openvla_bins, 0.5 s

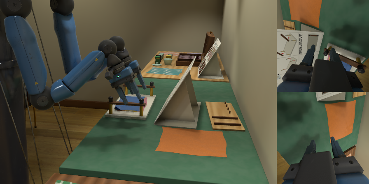R -26 26 1370, 43 89 16, 89 -39 -26, 50. L -1 -14 1518, 43 89 16, -89 39 25, 50. Base. Camera 1338, 2 -97 -26

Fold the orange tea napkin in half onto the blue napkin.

128 128 128 128 128 128 135 128 128 128 128 128 128 136 155 40 129
